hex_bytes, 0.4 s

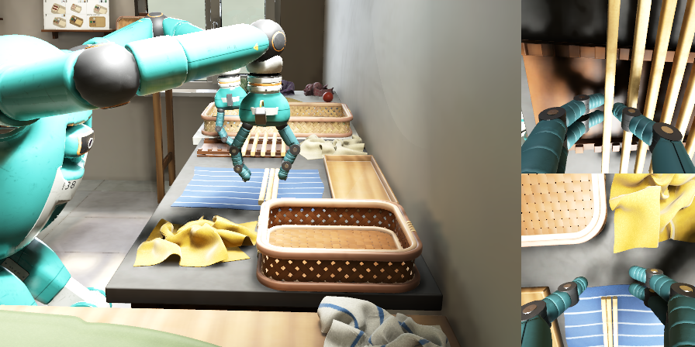R 7 295 1047, 0 100 0, -100 0 5, 49, tips 0 -34 146, 12 33 147, -12 33 147. L -69 361 1599, 9 100 0, 99 -9 -5, 7, tips 0 13 145, 12 -12 147, -12 -12 146. Base. Camera 391, 0 27 96, 100 0 0

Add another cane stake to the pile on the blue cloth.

8008008008008008009A98008008008008008008008008007F38087B0800800800FFF800800800800800800800800800800800800
